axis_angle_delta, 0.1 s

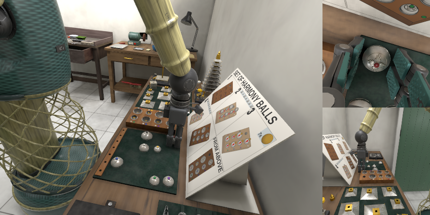R 743 -234 25, 1 0 -100, -6 -100 0, 47. Camera 705 -696 429, -4 86 -52, 99 10 8

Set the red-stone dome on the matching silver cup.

gripper: 3.3
